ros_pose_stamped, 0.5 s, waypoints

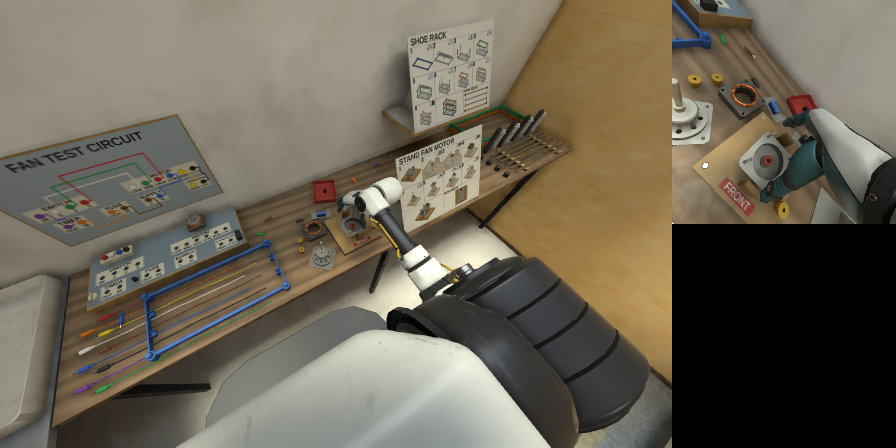R 460 -328 892, -1 0 -100, 96 29 -1, 96, tips 15 -13 123, 23 104 125, 6 112 124, -10 40 66, -21 39 60. Base. Head -29 55. Camera 54 -38 1553, 50 -28 -82, -49 -87 0
pose: {position: {x: 0.4598, y: -0.3279, z: 0.8916}, orientation: {x: -0.598, y: -0.802, z: 0.004, w: 0.004}}
gripper: {position: 0.0960}
thumb: {thumb_x: 0.0155, thumb_y: -0.0131, thumb_z: 0.1227}
index: {index_x: 0.0233, index_y: 0.1041, index_z: 0.1249}
middle: {middle_x: 0.0060, middle_y: 0.1122, middle_z: 0.1237}
ring: {ring_x: -0.0099, ring_y: 0.0403, ring_z: 0.0660}
little: {little_x: -0.0214, little_y: 0.0392, little_z: 0.0595}
base: {forward: 0.0000, left: 0.0000, turn_left: 0.000}
head: {pan: -0.507, tilt: 0.958}

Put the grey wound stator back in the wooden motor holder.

pose: {position: {x: 0.5187, y: -0.1961, z: 0.8575}, orientation: {x: -0.713, y: -0.701, z: 0.002, w: 0.006}}
thumb: {thumb_x: 0.0148, thumb_y: -0.0104, thumb_z: 0.1232}
index: {index_x: 0.0232, index_y: 0.1043, index_z: 0.1250}
middle: {middle_x: 0.0060, middle_y: 0.1042, middle_z: 0.1257}
ring: {ring_x: -0.0101, ring_y: 0.0400, ring_z: 0.0657}
little: {little_x: -0.0208, little_y: 0.0390, little_z: 0.0591}
base: {forward: 0.0000, left: 0.0000, turn_left: -0.001}
